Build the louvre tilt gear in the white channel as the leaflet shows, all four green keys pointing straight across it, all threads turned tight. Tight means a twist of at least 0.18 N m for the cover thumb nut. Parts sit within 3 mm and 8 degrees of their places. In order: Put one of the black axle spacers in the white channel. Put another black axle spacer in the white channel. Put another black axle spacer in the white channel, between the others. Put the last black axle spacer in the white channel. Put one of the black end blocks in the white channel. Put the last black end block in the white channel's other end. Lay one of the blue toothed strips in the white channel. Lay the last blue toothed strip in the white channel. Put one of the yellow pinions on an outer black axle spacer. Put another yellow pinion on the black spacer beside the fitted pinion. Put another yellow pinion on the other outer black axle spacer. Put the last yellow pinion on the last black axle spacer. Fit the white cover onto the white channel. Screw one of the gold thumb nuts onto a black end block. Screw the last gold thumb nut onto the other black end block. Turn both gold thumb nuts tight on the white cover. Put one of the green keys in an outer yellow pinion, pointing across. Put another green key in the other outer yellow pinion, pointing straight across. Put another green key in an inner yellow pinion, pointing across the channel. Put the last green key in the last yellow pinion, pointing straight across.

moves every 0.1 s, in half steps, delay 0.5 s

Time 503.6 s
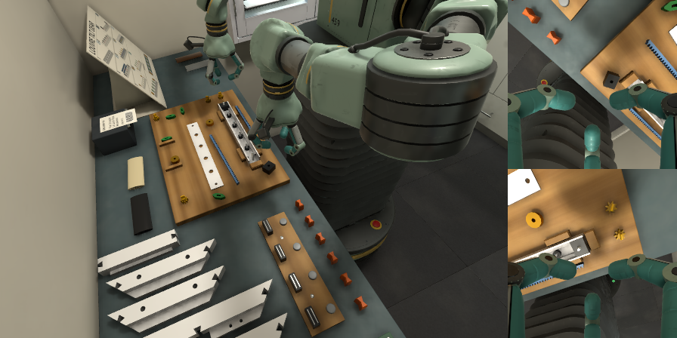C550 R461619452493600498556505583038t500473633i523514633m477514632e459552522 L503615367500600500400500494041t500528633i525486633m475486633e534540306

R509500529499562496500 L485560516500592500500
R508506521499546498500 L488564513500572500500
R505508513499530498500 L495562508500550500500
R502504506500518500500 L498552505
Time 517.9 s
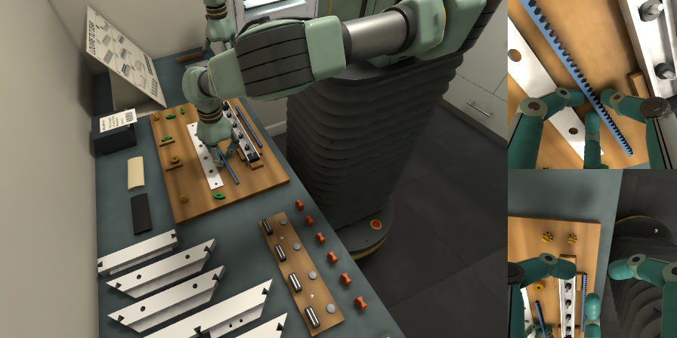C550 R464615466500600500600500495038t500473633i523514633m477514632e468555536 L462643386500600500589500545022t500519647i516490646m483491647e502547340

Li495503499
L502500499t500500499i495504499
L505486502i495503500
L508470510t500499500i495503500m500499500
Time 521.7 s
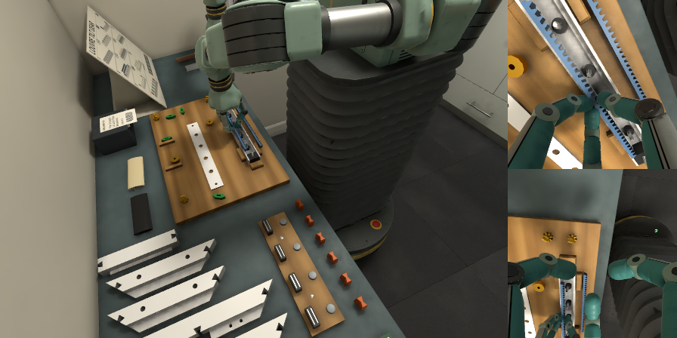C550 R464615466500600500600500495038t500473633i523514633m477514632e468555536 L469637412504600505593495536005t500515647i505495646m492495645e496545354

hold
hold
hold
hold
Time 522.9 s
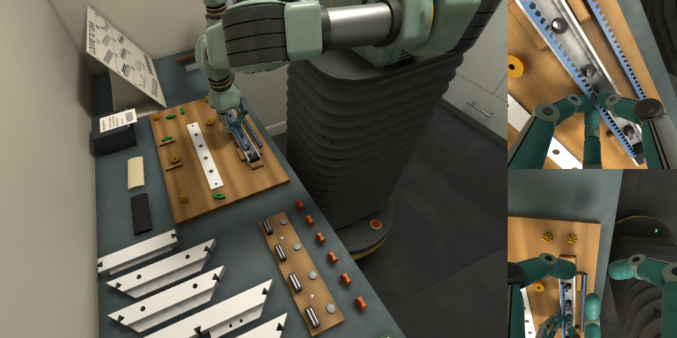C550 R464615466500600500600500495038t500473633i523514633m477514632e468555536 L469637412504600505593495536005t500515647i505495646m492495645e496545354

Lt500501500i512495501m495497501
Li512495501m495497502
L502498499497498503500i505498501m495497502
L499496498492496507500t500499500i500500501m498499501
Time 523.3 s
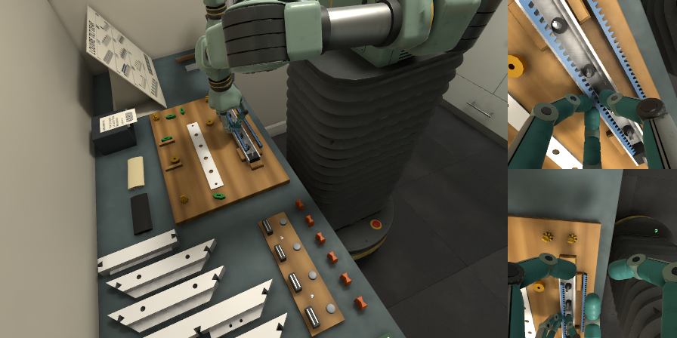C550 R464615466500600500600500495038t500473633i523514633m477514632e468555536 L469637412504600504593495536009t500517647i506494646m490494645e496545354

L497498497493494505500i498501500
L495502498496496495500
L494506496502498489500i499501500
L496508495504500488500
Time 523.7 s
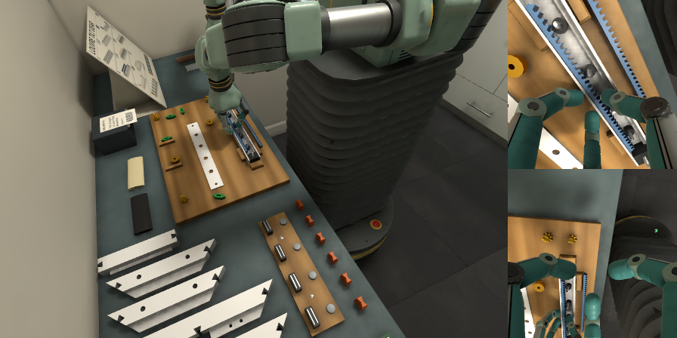C550 R464615466500600500600500495038t500473633i523514633m477514632e468555536 L469637412504600504593495536023t500520647i518489646m485491646e496545354

L496504495
hold
L502498499
L504494500
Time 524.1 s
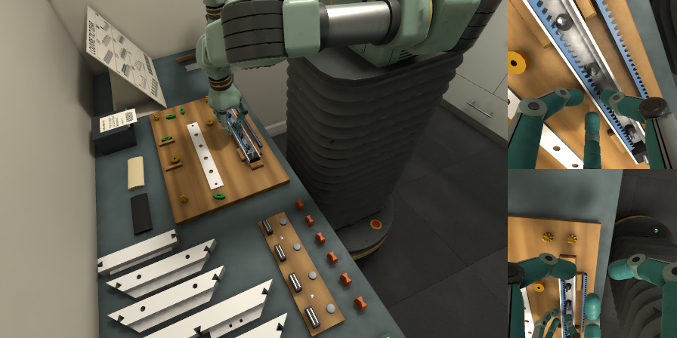C550 R464615466500600500600500495038t500473633i523514633m477514632e468555536 L468638412503600501592497538023t500519647i517490647m483490647e496544356

L506494500t500500499
hold
hold
hold
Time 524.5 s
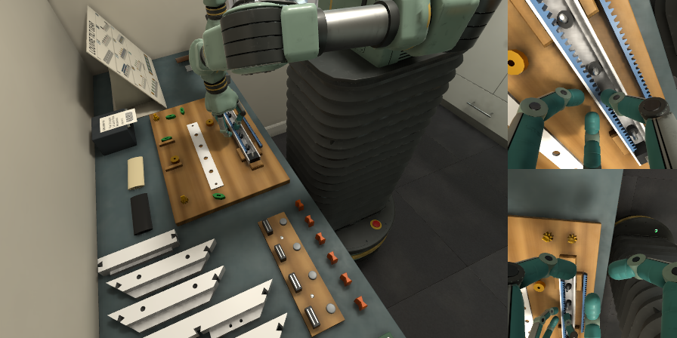C550 R464615466500600500600500495038t500473633i523514633m477514632e468555536 L467639411508600503592492538023t500519647i516490647m483490647e495547356

R502486510 L505484502
R498478522 L511474507
R492474541 L529470519500498504500
R488480554 L548474531497498508500
R488490554 L560482539495498510500
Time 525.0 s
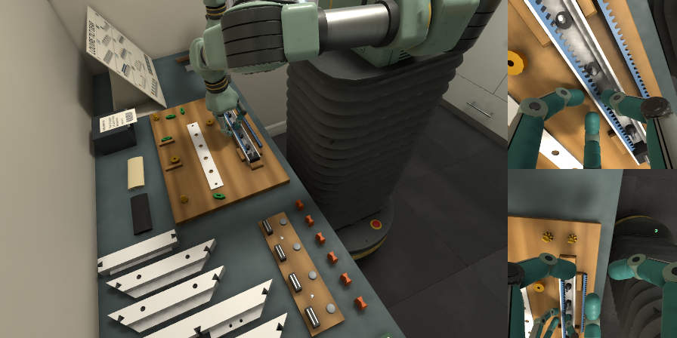C550 R464615466500600500600500495038t500473633i523514633m477514632e468555536 L468638411508600503592492538023t500519646i516490647m483490647e495546356

R491500544 L560490539495498510500
R495502527 L548500531497498510500e495488526
L536506523e495494521
hold
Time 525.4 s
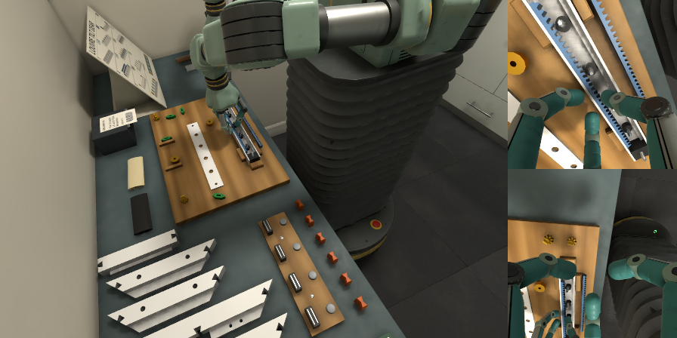C550 R463613468500600500600500495038t500473633i523514633m477514632e470554539 L468636412508600503592492538023t500519646i516490647m483490647e496544356

R502498499
R502498499
L504498500
hold
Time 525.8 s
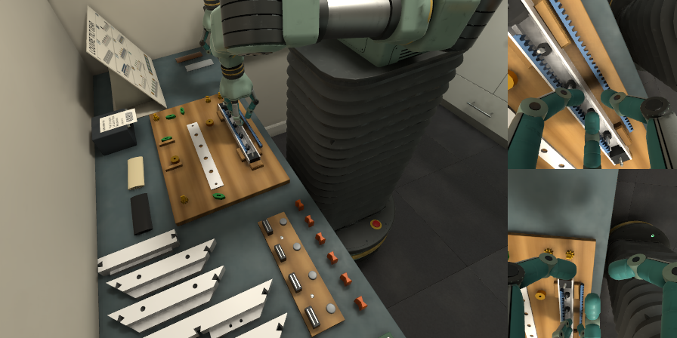C550 R461612477500600500600500495038t500473633i523514633m477514632e476553545 L477634419502600501592498539023t500519646i516490647m483490647e495541360

hold
hold
hold
hold
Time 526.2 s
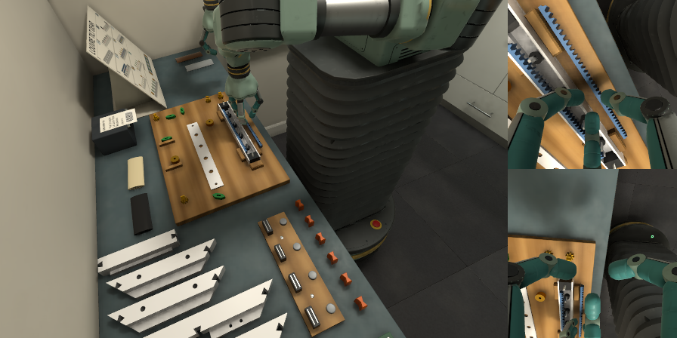C550 R461613477500600500600500496038t500473633i523514633m477514632e476553546 L479635420500600500592500540023t500519646i516490647m483490647e495540361

R503496497
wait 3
L504506500497500508500
L507512502492500514500
L509518501492502518500
L511520500491500521500
L509520501493500520500
L509520501492500518500
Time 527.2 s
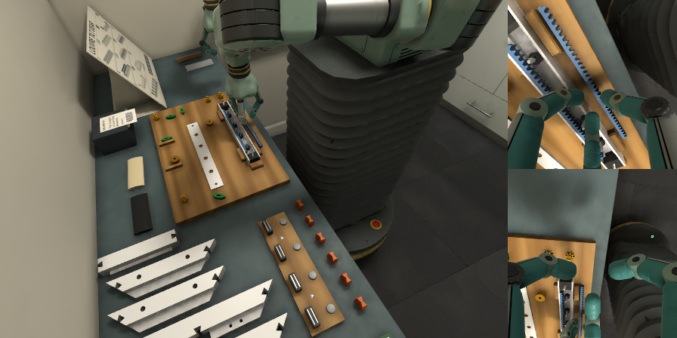C550 R461613477500600500600500495038t500473633i523514633m477514632e476553545 L480635420500600500592499540023t500519646i516490647m483490647e495540361

L506516500
L506512500
L506508500
L507504502502500499500
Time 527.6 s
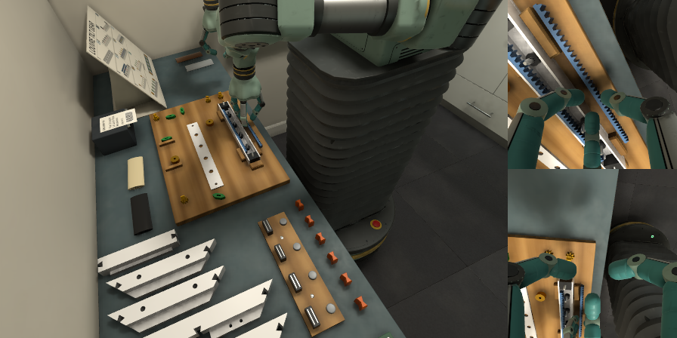C550 R461613477500600500600500495038t500473633i523514633m477514632e476553545 L480638420492600496592508539023t500519646i516490647m483490647e494540365

L507504502504500494500
L507502502506500487500
L507502502508500482500
L507502502508500482500
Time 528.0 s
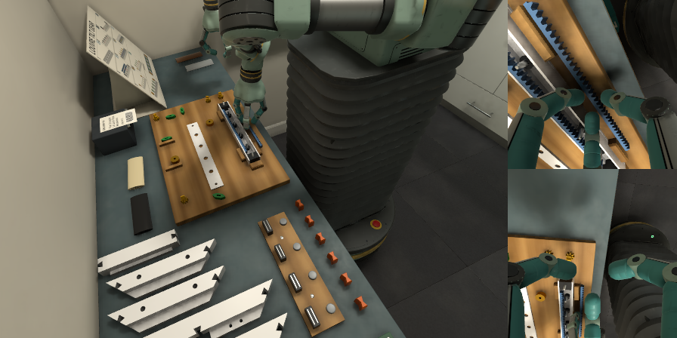C550 R461613477500600500600500495038t500473633i523514633m477514632e476553545 L481641420485599493591517539023t500519646i516490647m483490647e493540368

L506502500508500482500
L506502500507500485500
L504500500507500489500
hold
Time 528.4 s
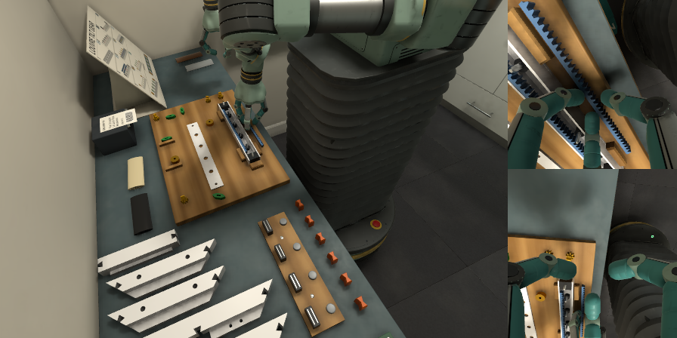C550 R461613477500600500600500495038t500473633i523514633m477514632e476553545 L482642421487599494591514539023t500519646i516490647m483490647e493542368

hold
hold
hold
L501500497t500496501i495503500m504503500
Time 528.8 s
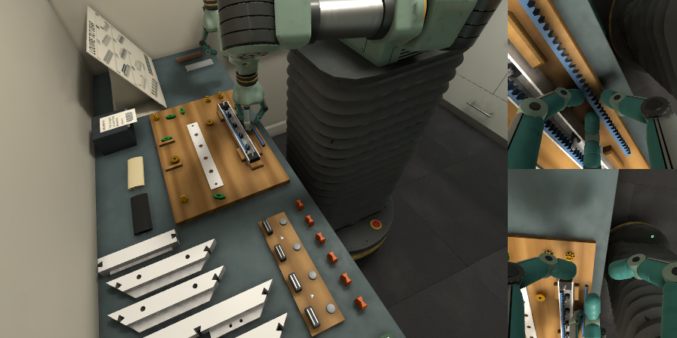C550 R461613477500600500600500495038t500473633i523514633m477514632e476553545 L482643421497600499592503539023t500519646i516490647m483490647e494544364

L499502498
Lt500496500i495503500m505503500
L501502497t500494500i495503500m505503500
Lt500499500i495503500m505502500
Li499500500m505503500
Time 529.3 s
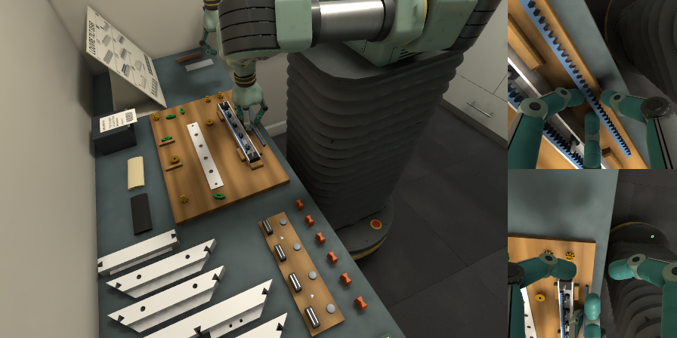C550 R461613477500600500600500495038t500473633i523514633m477514632e476553545 L483643421500600500592500539023t500519646i516490647m483490647e494545363

Li500500499m506503499
L504500499t500499499m506503499
L504488499t500494498i494503498m504502498
L504474500500496500500t500491496i491505496m505504496
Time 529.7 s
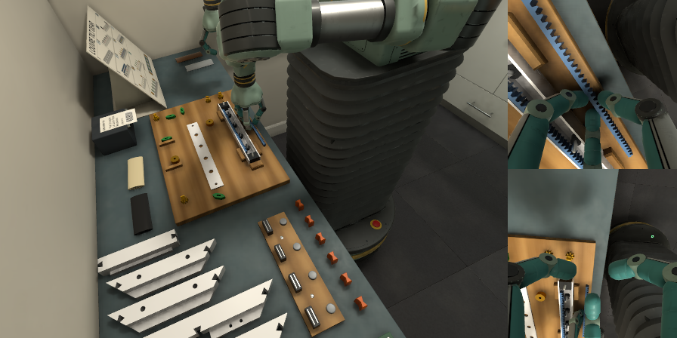C550 R461613477500600500600500495038t500473633i523514633m477514632e476553545 L482643421500600500592500540013t500515647i512493647m487493647e494545363

L502464499500480500500
L501464497500460500500m505505496
L499470496500440500500t500493497
L498476494500428500500
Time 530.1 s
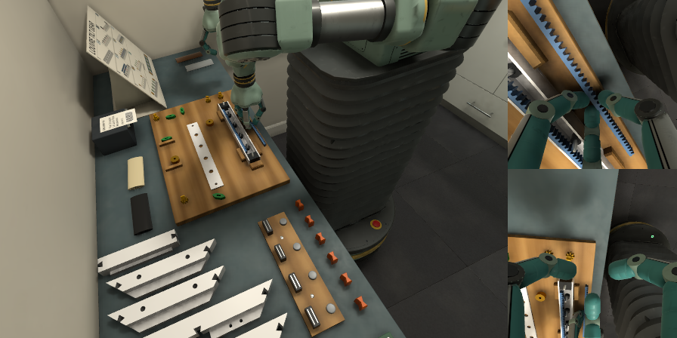C550 R461613477500600500600500495038t500473633i523514633m477514632e476553545 L482643421500600500592500540010t500516648i511494647m492495647e494545363

L495480493500420500500
L496484495500418500500
L496488495500416500500
L496490495500416500500
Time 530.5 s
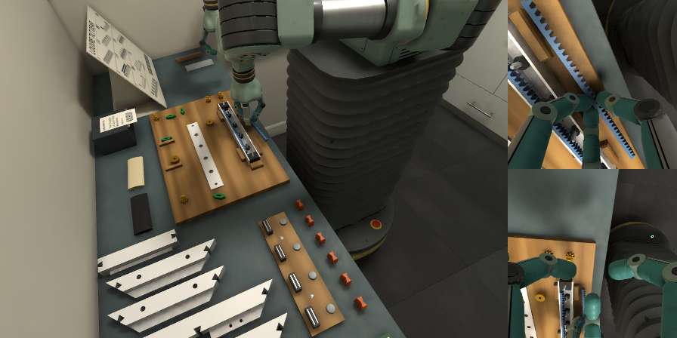C550 R461613477500600500600500495038t500473633i523514633m477514632e476553545 L482639421500600500590500544005t500514647i507494646m493495646e494543362

L495490493500414500500i494503497m501509498
L495490493498414501500m502508497
L495492493498414501500
L496492495500416500500m505502497
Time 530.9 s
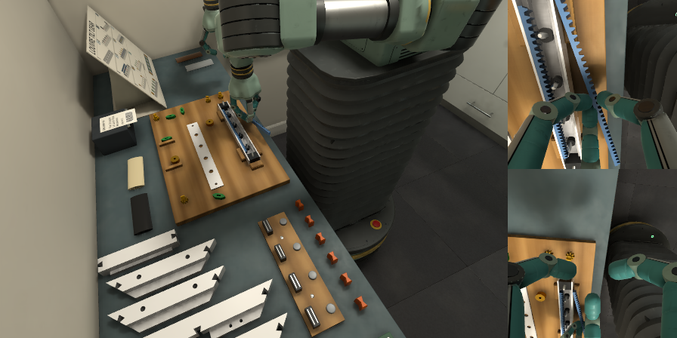C550 R461613477500600500600500495038t500473633i523514633m477514632e476553545 L481636420500600500566500575005t500515647i507495646m495493646e495542360

L496494495500416500500t500498502i498499502m502501502
L496494495500416500500
L496494495500414500500t500497501i497500501m503502501
L496494495501414502500t500497499i498500499m503501498
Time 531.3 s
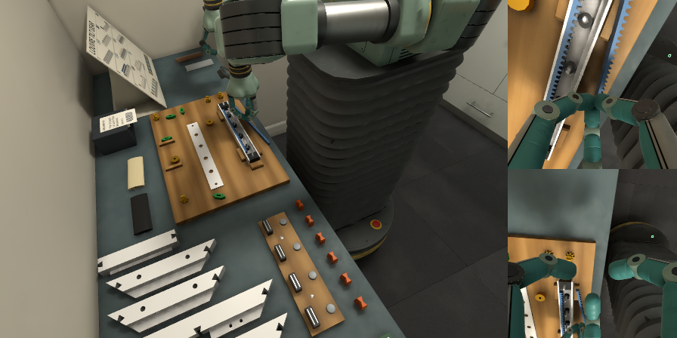C550 R461613477500600500600500495038t500473633i523514633m477514632e476553545 L480634420500600500520500598000t500510645i506498645m494497645e495544358

L496496495501418502500t500494497i493503496m507504496
L499496496500442500500m507504496
Li493503497
hold
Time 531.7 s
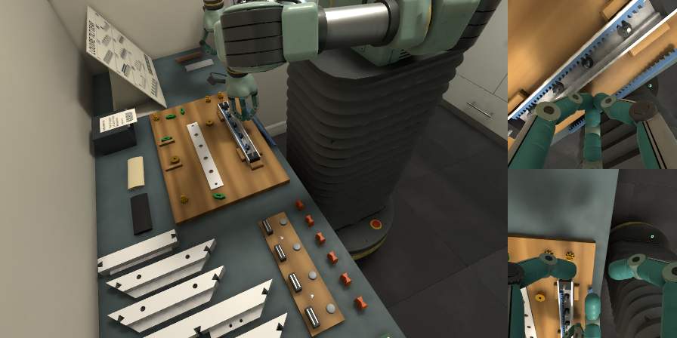C550 R461613477500600500600500495038t500473633i523514633m477514632e476553545 L479634419500600500479500598001t500510647i507497646m493496647e495546356

hold
hold
Li494503497
hold
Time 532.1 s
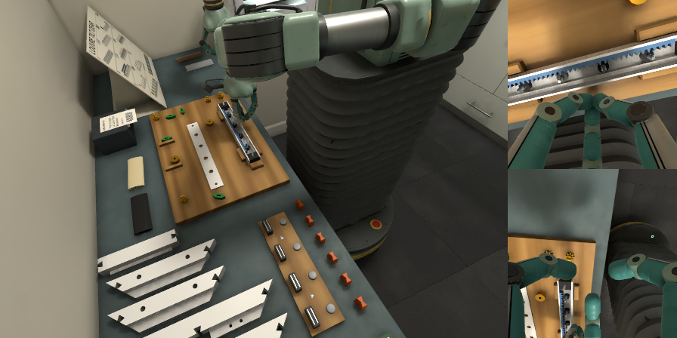C550 R461613477500600500600500495038t500473633i523514633m477514632e476553545 L478633418500600500435500576000t500508647i506497647m494497647e496549355

hold
hold
Lm506504497
Li495503497
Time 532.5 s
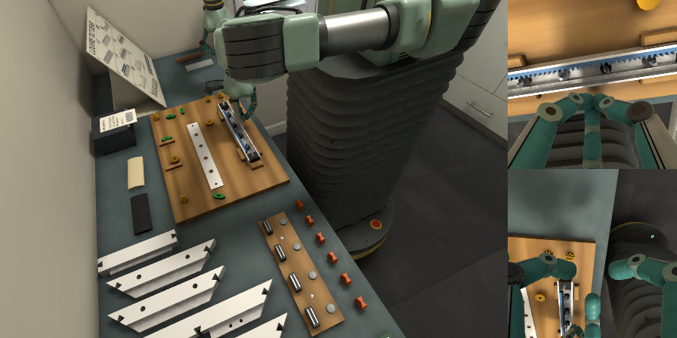C550 R461613477500600500600500495038t500473633i523514633m477514632e476553545 L478633418500600500431500573000t500508647i506497647m494497648e496549355

hold
hold
Lm505504496
Lt500496498
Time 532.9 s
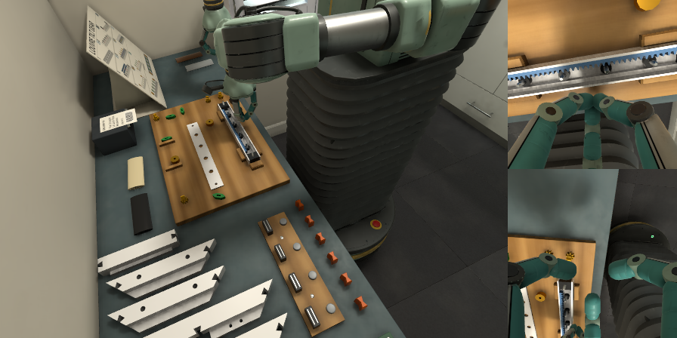C550 R461613477500600500600500495038t500473633i523514633m477514632e476553545 L478633418500600500431500573000t500508647i506497647m494497648e496549355

hold
hold
B495500500
B486501500
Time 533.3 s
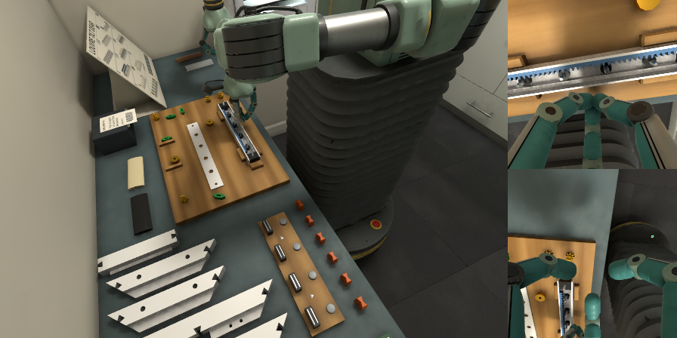C550 R461613477500600500600500495038t500473633i523514633m477514632e476553545 L478633418500600500431500573000t500508647i507498647m494497648e496549355

B476502500
B466503500
B457503500
B449504500
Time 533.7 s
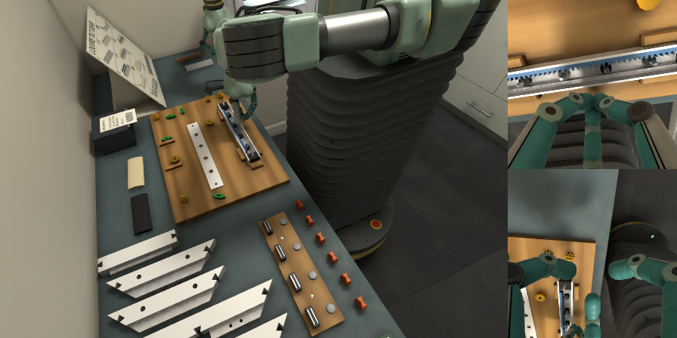C550 R461613477500600500600500495038t500473633i523514633m477514632e476553545 L478633418500600500431500573000t500509647i506498647m494497647e496549355

B443504500
Li496502497 B439505500
B435505500
Lm505503497 B432505500
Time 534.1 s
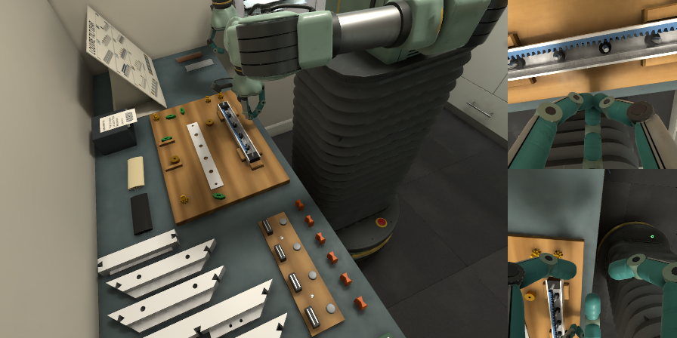C550 R469613480500600500600500495038t500473633i523514633m477514632e485553549 L486633421501600500431500573000t500509647i506498647m494497647e504549358

B431505500
B431505500
B433505500
B437505500
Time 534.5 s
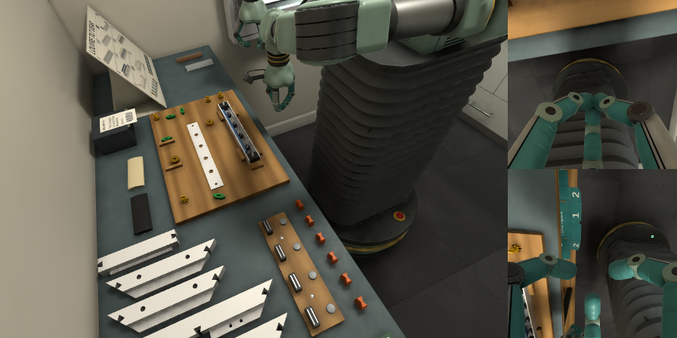C550 R489612487500600500600500495038t500473633i523514633m477514632e507553556 L506633428500600500431500573000t500509647i506498647m494497647e527549365

B443504500
B449504500
B456503500
B464503500
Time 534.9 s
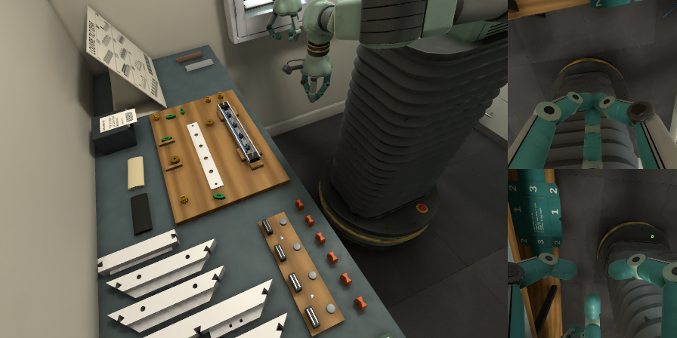C550 R520612497500600500600500495038t500473633i523514633m477514632e535553565 L538633438500600500431500573000t500509647i507497647m494497647e555549374

Lm504504497 B474502501
B484501500
B493500500
hold
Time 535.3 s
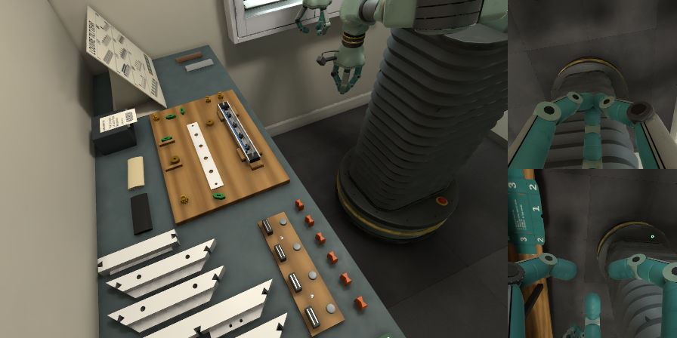C550 R544612505500600500600500496038t500473633i523514633m477514632e559553573 L562633446500600500431500573000t500509647i507497647m494497647e579549382

hold
hold
hold
hold
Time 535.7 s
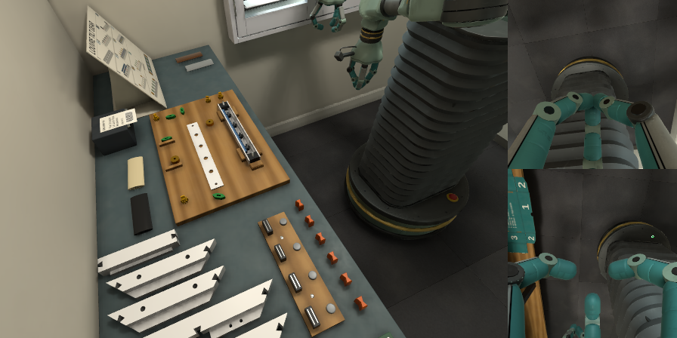C550 R556612509500600500600500496038t500473633i523514633m477514632e570553577 L573633450500600500431500573000t500509647i507497647m494497647e590549386

hold
hold
hold
R502500499 L502500499
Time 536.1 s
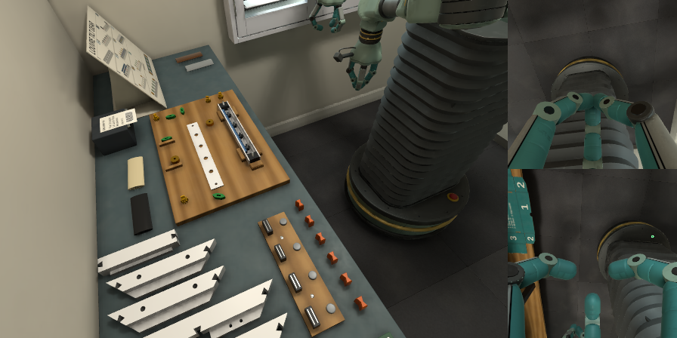C550 R555613508500600500600500496038t500473633i523514633m477514632e571553577 L573633450501600500431500573000t500509647i507497647m494497647e591549386

R504504499e499508498 L504504499e500510500
R504512500e499518498 L504514499e500516500
R504524499e499528498 L504524499e499530503
R502534499e499538498 L502534499e500538500
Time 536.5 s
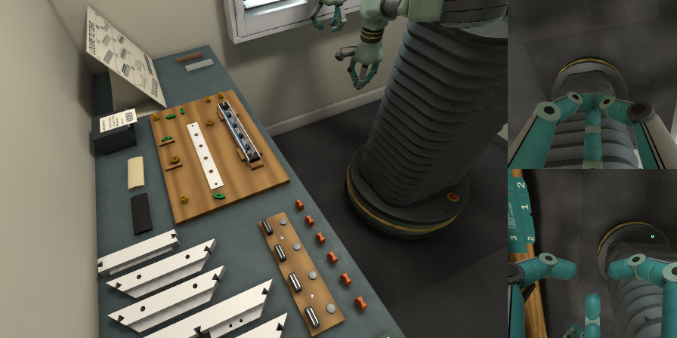C550 R556612509500600500600500496038t500473633i523514633m477514632e571553577 L573633450500600500431500573000t500509647i507497647m494497647e591549386

R502544499e499548498 L502544499e500550500
R502554499e499560498 L502556499e501560502
R504562499e499566498 L502564499e499566503
R504570499e499568498 L502570499e499572503
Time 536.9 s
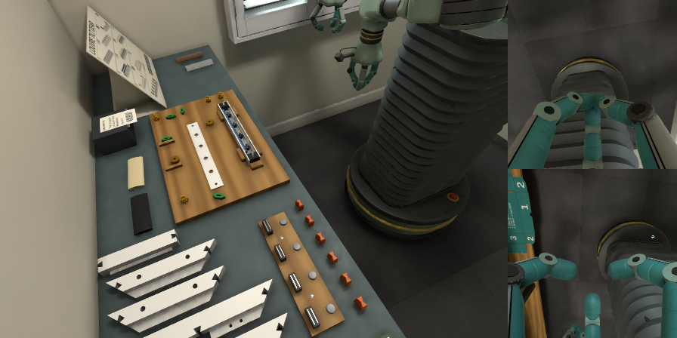C550 R556614509500600500600500496038t500473633i523514633m477514632e571554577 L573634450500600500431500573000t500509647i507497647m494497647e591550386

R504570499e499568498 L504570499e499572503
R502564499e499564498 L504564499e499568503
R502558499e499562498 L502558499e500564500
R502554499e499560498 L502556499e500562500
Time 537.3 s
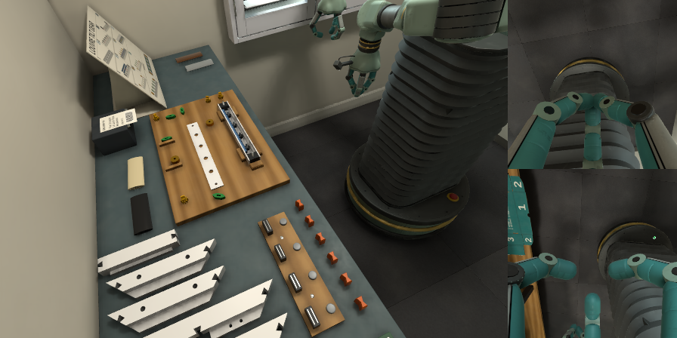C550 R556621509500600500600500496038t500473633i523514633m477514632e571561577 L573641450501600500431500573000t500509647i507497647m494497647e591557386

R502560499e499562498 L502560499e499564503
R502554499e499558498 L502554499e501558502
R502554499e499558498 L502554499e501560502
R502554499e499560498 L502556499e500560500
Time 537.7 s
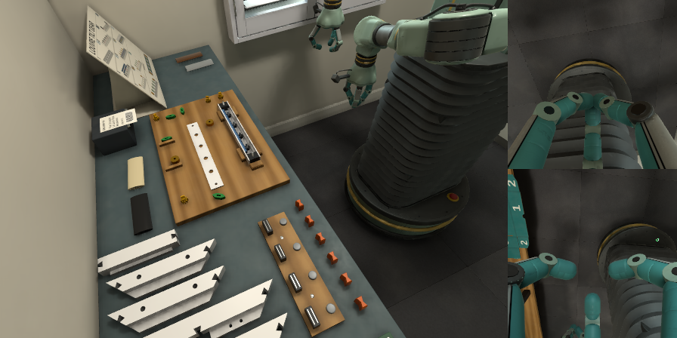C550 R556631509500600500600500495038t500473633i523514633m477514632e571572577 L573651450501600500431500573000t500509647i507497647m494497647e591568386

R504558499e499562498 L504558499e500564500
R502560499e499564498 L504560499e500564500
R502560499e499564498 L502560499e500564500
R502560499e499564498 L502560499e499564503
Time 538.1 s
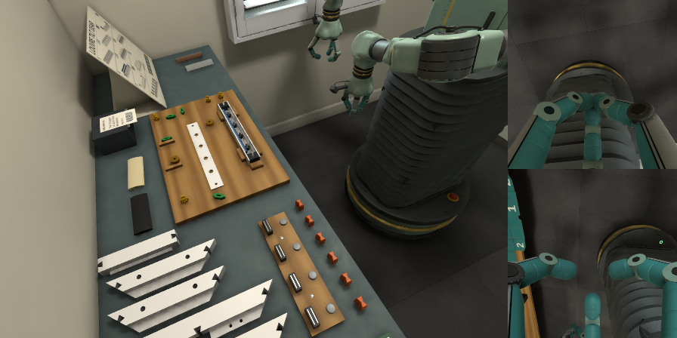C550 R556642509500600500600500496038t500473633i523514633m477514632e571581577 L573662450501600500431500573000t500509647i507497647m494497647e591578386

R502556499e499560498 L502556499e499562503
R502548499e499554498 L502550499e500554500
R502548499e499554498 L502550499e501554502
R504554499e499558498 L502554499e501560502
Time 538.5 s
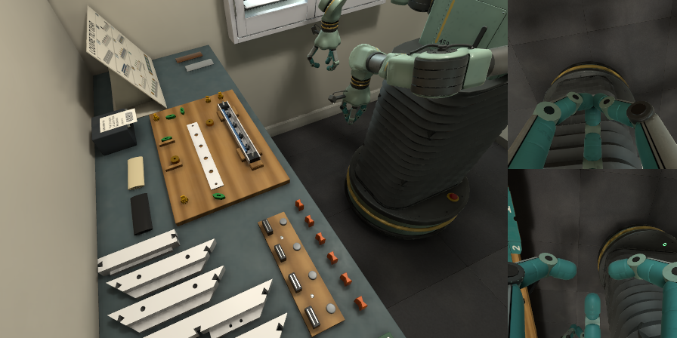C550 R556651509500600500600500496038t500473633i523514633m477514632e571591577 L573672450501600500431500573000t500509647i507497647m494497647e591587386

R504560499e499562498 L502560499e499564503
R502556499e499558498 L503554501e500560500
R502552499e499558498 L502554499e501558502
R502556499e499560498 L502556499e500562500
